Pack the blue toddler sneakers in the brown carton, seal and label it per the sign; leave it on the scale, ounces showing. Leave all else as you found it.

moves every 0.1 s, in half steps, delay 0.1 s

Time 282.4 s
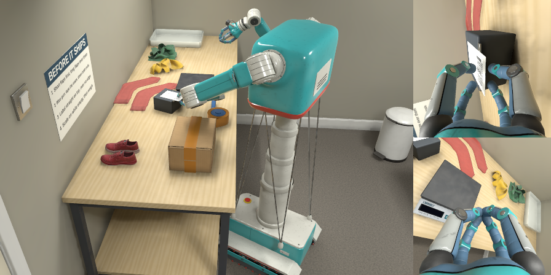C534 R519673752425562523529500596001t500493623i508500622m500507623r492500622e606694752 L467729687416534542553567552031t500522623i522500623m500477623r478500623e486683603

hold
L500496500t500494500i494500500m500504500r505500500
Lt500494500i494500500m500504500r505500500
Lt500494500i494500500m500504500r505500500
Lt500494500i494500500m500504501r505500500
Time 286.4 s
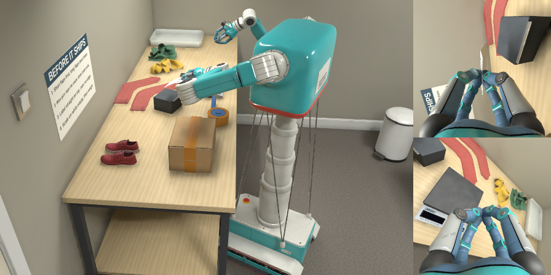C534 R511673747423562517522500598001t500493623i508500622m500507623r492500622e599694754 L471698676413534535549566556000t500506624i507500623m500493622r493500623e482674595

B505504564
R497498499 L499498498 B505506569
L499498498 B505508567
B505511564
B505513559
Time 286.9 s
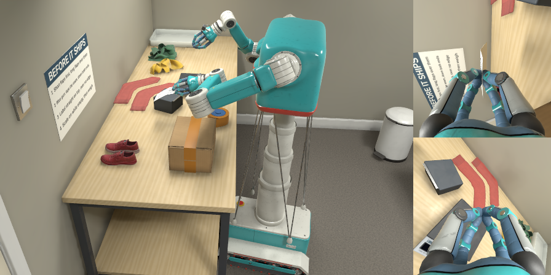C534 R481673725421562497496500600001t500493623i508500622m500507623r492500622e567694755 L462698645407534511533566567000t500506624i507500623m500493622r493500623e494674571

B504515552
R502498500 Lt500485490i484501490 B502517542
Li484501490 B501520533
Li484501490 B500521525
R502496500 L502498500i485501490 B499522512
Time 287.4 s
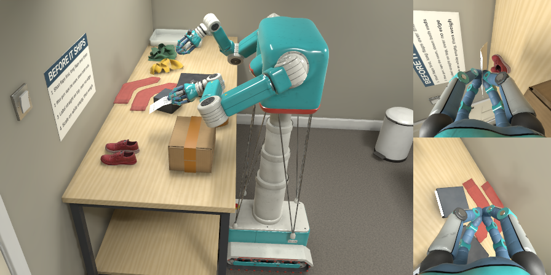C534 R464674706423562482477500597001t500493623i508500622m500507623r492500622e540694750 L459699624406535494520566572000t500506624i507500623m500493622r493500623e506674556

R504496502 Li485501491m501512493 B496523510
Li485501491m501512493 B490523520
Li485501491m501512493 B483522540
R506494496 Li485501491m501512493 B476520563
L504496496i485502491m501512493 B470520578
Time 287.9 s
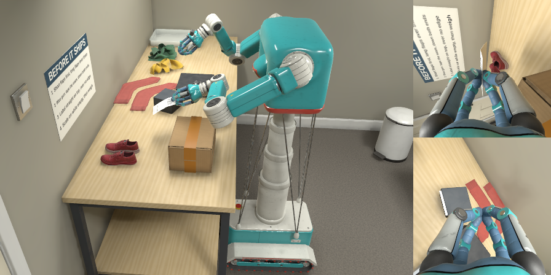C534 R468674703424562480475500597001t500493623i508500622m500507623r492500622e542694749 L465699621407534492518566573000t500506623i507500623m500493622r493500623e511674554

R500498498 Li485502491m501512493 B465520587
L500498498i485502491m501512493 B462521594
R500498498 Li485502491m501512493 B460522599
Lt500484490i485502491m501512493 B460523600
Li485502491m501512493 B462524598
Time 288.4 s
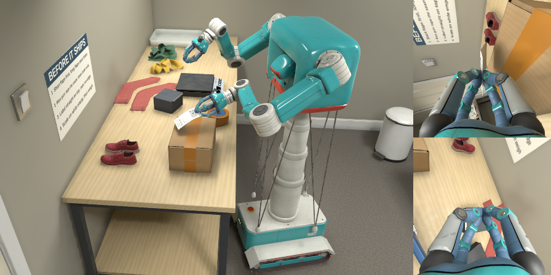C534 R476673676431562463453500588001t500493623i508500622m500507623r492500622e537694739 L493699596411534470500566575000t500506623i507500623m500493622r493500623e552674542

Li485502491m501512493 B466526594
Li485502491m501512493 B470527588
Li485502491m501512493 B476528579
R499498502 Li485502491m501512493 B483529566
L497498501i485502491m501512493 B490530553
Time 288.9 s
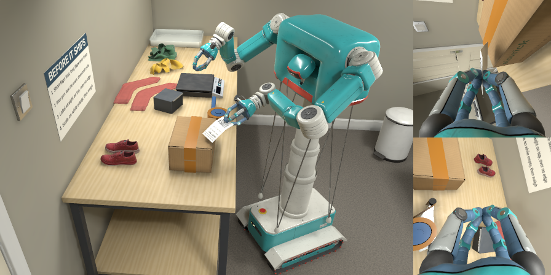C534 R488673653440562449435500576001t500493623i508500622m500507623r492500622e535694728 L522698579419534452484566573000t500506623i507500623m500493622r493500623e593674539

Li485502491m501512493
R499498502 L497498501i485502491m501512493
Li485502491m501512493
R500498507 Li485502491m501512493
R504496508499500502500 L502494507i485502491m501512493
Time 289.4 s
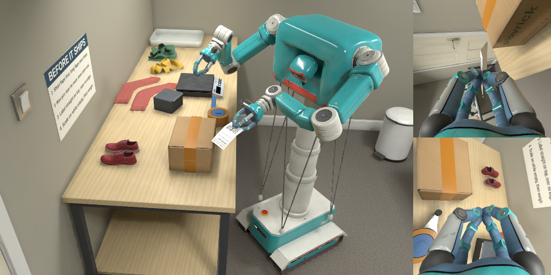C534 R489674642445562444429500570001t500493623i508500622m500507623r492500622e529694719 L529699570424535445478566572000t500506623i507500623m500493622r493500623e606674538

Li485502491m501512493
Li485502491m501512493
R502496501 Li485502491m501512493
R503496502 Li485502491m501512493
Li485502491m501512493
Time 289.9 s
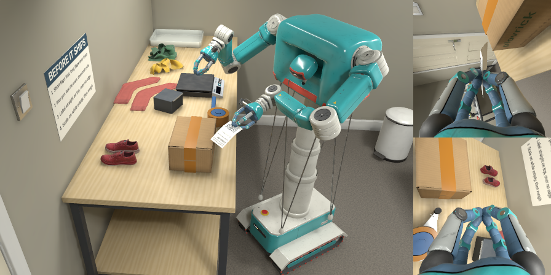C534 R489673644444561444429500571001t500493623i508500622m500507623r492500622e530695721 L528698572424534445479566572000t500506623i507500623m500493622r493500623e605674538

R496504492501500498500 L490496503500504500500t500484489i485502491m501511493 B500500500
R479530468506496495500 L454492516501522498500i485502491m501511493
R466552441509492491500 L422486530501538498500i485502491m501511493
R456562428511492491500 L404484534501546498500i485502491m501512493e480460497
R454566427511492491500 L402484533501546498500i485502492m501511494e478458499
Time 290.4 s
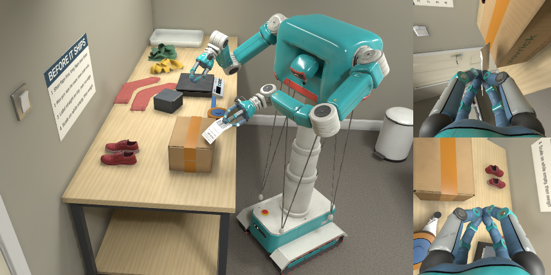C534 R484682635449567446427500568001t500493623i508500622m500507623r492500622e530694717 L516697577415535461494566575000t500506623i507500623m500493622r493500623e603671538

R456564428510492490500 L404484534502546501500i485502492m501511494e476462505
R463556436509494491500 L403484535502548501500i485502492m501511494e473466513
R479532465505496496500 L401484534500548503500i485502491m501512493e468466524
R494508491 L410484531502542504500i485502491m501512493e465468531
L450488521500526503500i485502491m501512493e480482520
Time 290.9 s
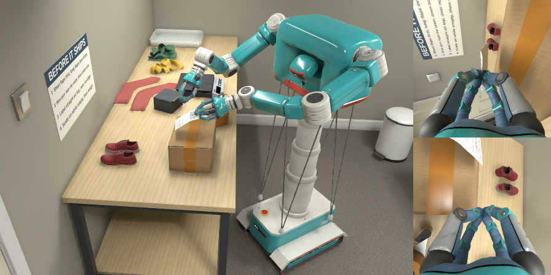C534 R474696619457574449423500564001t500493623i508500622m500507623r492500622e527692704 L488693586406535501525566570000t500506623i507500624m500493622r493500623e595661541

Li485502491m501511493
Li485502491m501511494
Li485502491m501511494
Li485502491m501511494
Li485502491m501511494
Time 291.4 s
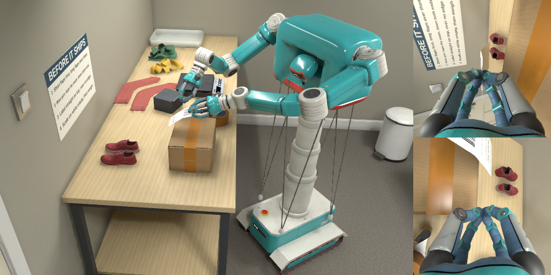C534 R474696619457574449423500564001t500493623i508500622m500507623r492500622e527691704 L484693588406534508530566568000t500506623i507500624m500493622r493500623e593658544

L502498501i485502491m501511494
Li485502491m502511494
Li485502491m502511494
Li485502491m502511494
Li485502491m502511494
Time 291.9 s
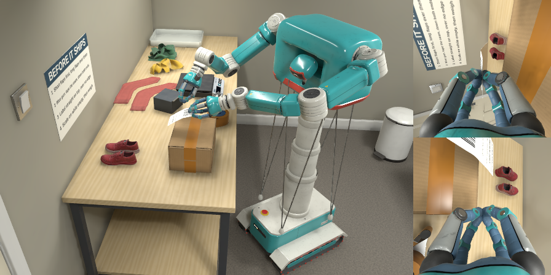C534 R474696619457574449423500564001t500493623i508500622m500507623r492500622e527691704 L484693588406534508530566568000t500506623i507500624m500493622r493500623e593658544

Li485502491m502511494
R504502488 L506508502i485502491m502511494
R508510469 L512528501i485502491m502511494
R509514454500502500500 L514538501i485502491m502511494
R506512450 L518536499i485502491m502511494
